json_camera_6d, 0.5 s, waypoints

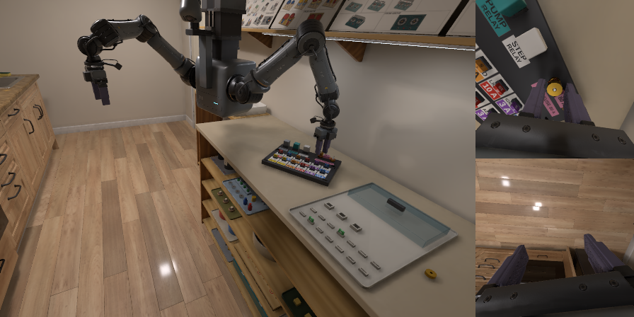R -581 -254 1032, -5 88 47, 66 38 -64, 94. L 414 -37 1190, -4 88 47, 94 -13 32, 33. Base. Camera 572, 5 -88 -47
{"right": {"position": [-0.581, -0.254, 1.032], "rotation": [0.747, -0.282, 0.602, 0.663, 0.382, -0.644], "gripper": 0.094}, "left": {"position": [0.414, -0.037, 1.190], "rotation": [-0.346, -0.455, 0.821, 0.937, -0.127, 0.324], "gripper": 0.033}, "base": [0.000, 0.000, 0.000]}

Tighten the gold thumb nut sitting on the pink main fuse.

{"right": {"position": [-0.581, -0.254, 1.032], "rotation": [0.747, -0.283, 0.602, 0.663, 0.382, -0.644], "gripper": 0.094}, "left": {"position": [0.414, -0.037, 1.190], "rotation": [-0.852, -0.279, 0.443, 0.521, -0.385, 0.762], "gripper": 0.033}, "base": [0.000, 0.000, 0.000]}
